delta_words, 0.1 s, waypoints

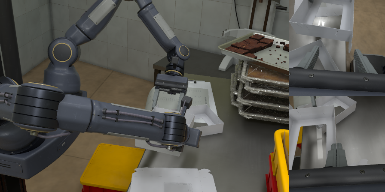R 138 611 895, 27 61 74, 94 0 -34, 0. L 94 622 1093, -21 58 -79, -96 0 26, 75. Camera 708, 1 47 88, 100 -3 0

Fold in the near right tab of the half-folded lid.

R right 0 tipaway 0 L right 14 near 16 tipaway 0
